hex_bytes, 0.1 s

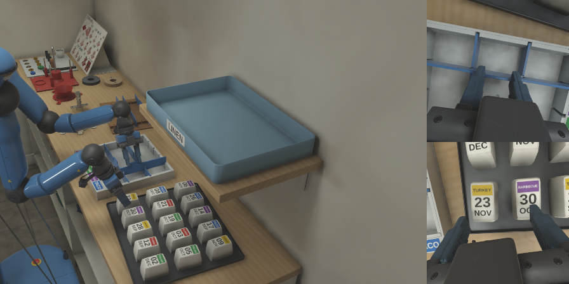R -282 1031 1220, 34 92 20, 50 0 -87, 94. L -276 1051 1462, 23 91 -34, -86 3 -50, 39. Base. Camera 1141, 3 54 84, 100 -6 0

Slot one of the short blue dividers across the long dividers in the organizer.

8008008008008008000007EB809824800800800A9A800800800
